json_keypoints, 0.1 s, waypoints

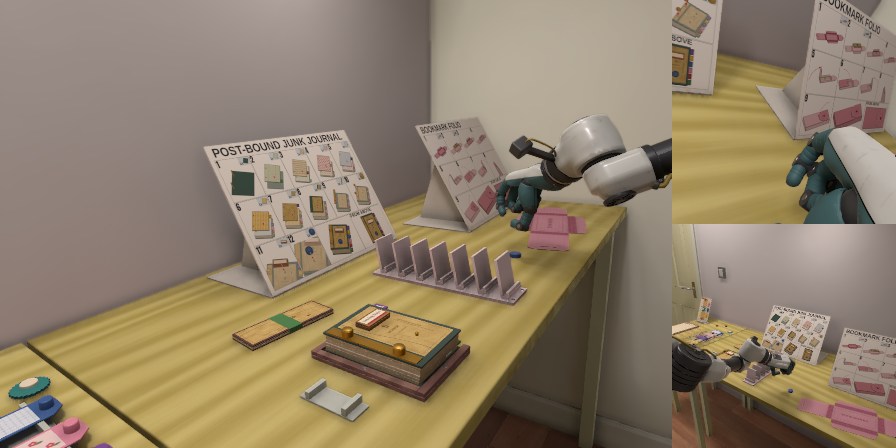R 353 -701 859, 25 -18 -95, 22 -95 24, 20, tips 17 23 106, 17 71 108, 7 44 74, -10 40 66, -21 39 59. Base. Camera 574 177 1092, 12 -96 -25, -99 -11 -5
{"arm": {"points": [322.6, -678.9, 972.9, 348.7, -681.9, 854.1, 357.5, -719.5, 863.7], "thumb": [16.6, 22.6, 106.4], "index": [17.0, 71.2, 107.8], "middle": [6.6, 43.7, 73.8], "ring": [-10.1, 40.4, 66.3], "little": [-21.1, 39.0, 59.2]}, "base": [0.0, 0.0, 0.000]}

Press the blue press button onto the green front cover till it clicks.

{"arm": {"points": [325.9, -737.4, 926.9, 325.8, -717.7, 806.8, 328.0, -757.9, 807.0], "middle": [6.6, 43.6, 73.0], "ring": [-10.2, 40.4, 66.2], "little": [-20.7, 39.0, 59.4]}, "base": [0.8, -0.2, 0.000]}
